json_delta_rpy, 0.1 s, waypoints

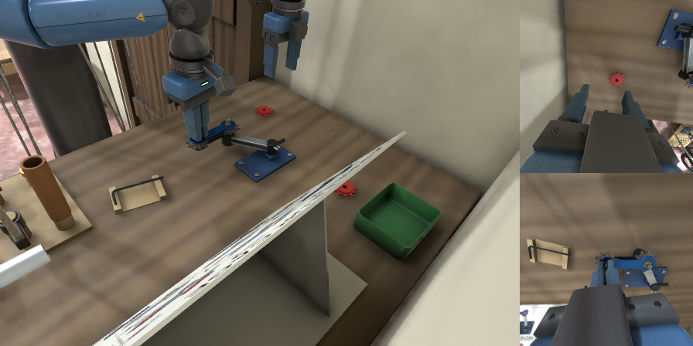R 369 97 903, 0 0 -100, -18 98 0, 7. L 320 371 936, 0 0 -100, 0 -100 0, 62. Base. Camera 808 -184 1276, -51 53 -68, 68 73 6

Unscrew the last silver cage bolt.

{"right": {"position": {"x": -3.0, "y": 0.3, "z": 2.2}, "rotation": {"roll": 0.0, "pitch": 0.2, "yaw": 24.4}, "grip": 0.00}, "left": {"position": {"x": -1.0, "y": -0.2, "z": 0.7}, "rotation": {"roll": 0.4, "pitch": -0.2, "yaw": 0.7}}, "base": {"forward": -0.1, "left": 0.4, "turn_left": 0.0}}
